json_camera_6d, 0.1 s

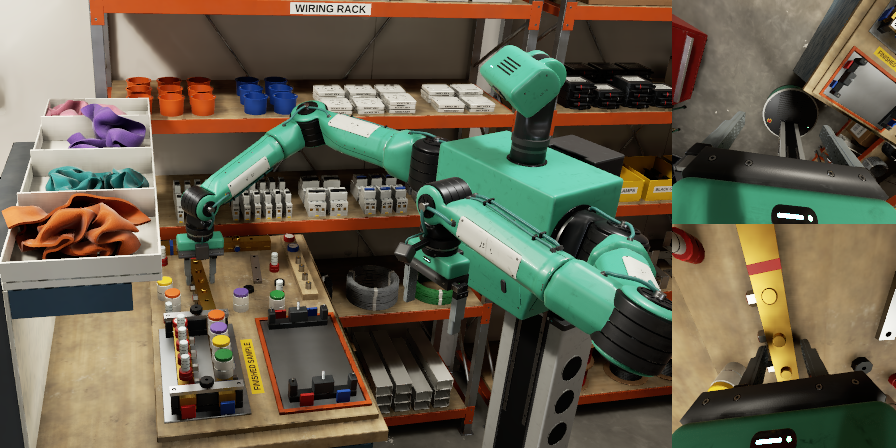R -344 139 1986, -7 90 42, 95 -6 29, 48. L 166 150 1370, -6 90 43, -55 -39 74, 110. Base. Camera 1039, 6 -90 -43
{"right": {"position": [-0.344, 0.139, 1.986], "rotation": [-0.294, -0.422, 0.858, 0.953, -0.065, 0.295], "gripper": 0.048}, "left": {"position": [0.166, 0.150, 1.370], "rotation": [-0.830, 0.197, -0.522, -0.555, -0.386, 0.737], "gripper": 0.110}, "base": [0.000, 0.000, 0.000]}

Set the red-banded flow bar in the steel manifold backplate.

{"right": {"position": [-0.344, 0.138, 1.986], "rotation": [-0.293, -0.429, 0.854, 0.953, -0.067, 0.294], "gripper": 0.008}, "left": {"position": [0.166, 0.151, 1.370], "rotation": [-0.830, 0.196, -0.522, -0.555, -0.387, 0.736], "gripper": 0.110}, "base": [0.000, 0.000, 0.001]}
